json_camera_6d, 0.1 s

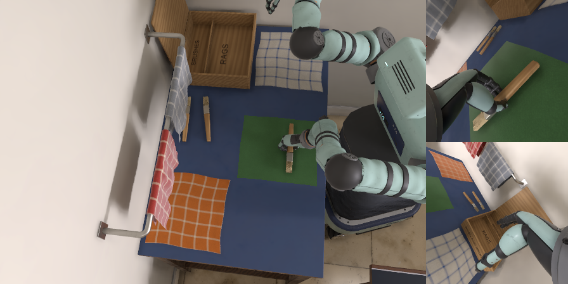R 234 -442 1289, 9 39 92, -97 25 -1, 81, tips 13 -10 103, 18 89 104, 3 90 105. L 277 19 1425, 9 38 92, 99 10 -13, 16, tips 12 -23 104, 18 -52 105, 3 -52 105. Base. Camera 1364, -9 -38 -92
{"right": {"position": [0.234, -0.442, 1.289], "rotation": [0.230, 0.889, -0.396, -0.969, 0.248, -0.006], "gripper": 0.081, "thumb": [0.013, -0.010, 0.103], "index": [0.018, 0.089, 0.104], "middle": [0.003, 0.090, 0.105]}, "left": {"position": [0.277, 0.019, 1.425], "rotation": [0.142, -0.919, 0.368, 0.986, 0.099, -0.134], "gripper": 0.016, "thumb": [0.012, -0.023, 0.104], "index": [0.018, -0.052, 0.105], "middle": [0.003, -0.052, 0.105]}, "base": [0.000, 0.000, 0.000]}

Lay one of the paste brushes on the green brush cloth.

{"right": {"position": [0.235, -0.442, 1.289], "rotation": [0.230, 0.889, -0.396, -0.969, 0.248, -0.007], "gripper": 0.081, "thumb": [0.013, -0.010, 0.103], "index": [0.018, 0.089, 0.104], "middle": [0.003, 0.090, 0.105]}, "left": {"position": [0.277, 0.020, 1.426], "rotation": [0.142, -0.919, 0.368, 0.986, 0.099, -0.133], "gripper": 0.001, "thumb": [0.014, -0.035, 0.101], "index": [0.017, -0.044, 0.102], "middle": [0.003, -0.047, 0.104]}, "base": [0.000, 0.000, 0.000]}
